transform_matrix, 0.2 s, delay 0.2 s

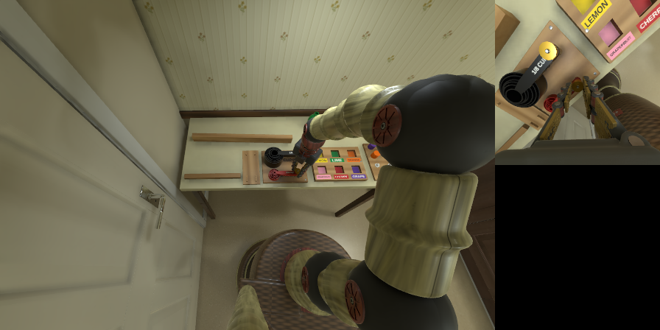R 444 14 75, -1 0 -100, -60 -80 1, 23. Camera 39 197 861, 46 4 -89, 10 -100 0
matrix: 0.803 -0.596 -0.012 0.444 -0.596 -0.803 -0.002 0.014 -0.009 0.009 -1.000 0.075; gripper: 0.023

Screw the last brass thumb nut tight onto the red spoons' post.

matrix: 0.031 -0.999 -0.012 0.446 -0.999 -0.031 -0.005 0.015 0.005 0.012 -1.000 0.074; gripper: 0.019
